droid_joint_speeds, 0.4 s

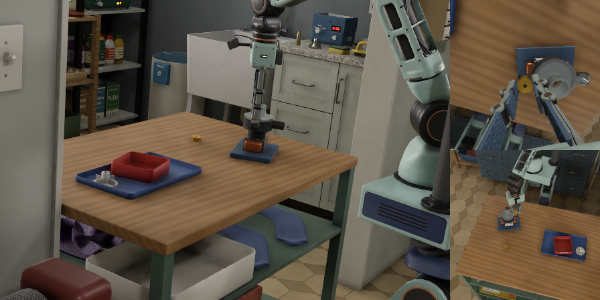R joints -41 24 -43 98 18 65 130, 504 64 1016, 0 0 -100, 68 -73 0, 26. Torso joints 324. Base. Camera -704 1561 1469, 63 -72 -28, -73 -67 10

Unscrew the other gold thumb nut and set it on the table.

[0.30, -0.09, 0.40, 0.00, -0.19, -0.04, -1.70, 0.90, 0.000, 0.000, 0.000, 0.000]
